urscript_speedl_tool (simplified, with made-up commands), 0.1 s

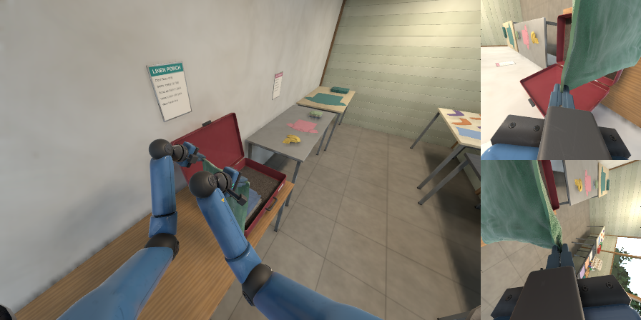R 8 455 450, 50 58 64, 36 -81 46, 6. L -183 455 602, 40 64 65, -48 75 -44, 4. Base. Head 0 38. Camera 1019, 0 62 79, 100 0 0

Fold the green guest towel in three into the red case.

right: speedl(in_tool([0.000, 0.000, 0.000, 0.00, 0.00, 0.00]), a=5)
right: rq_move(238)
left: speedl(in_tool([0.000, 0.000, 0.000, 0.00, 0.00, 0.00]), a=5)
left: rq_move(250)
set_base([0.000, 0.000, 0.00])
set_head([0.00, 0.00])
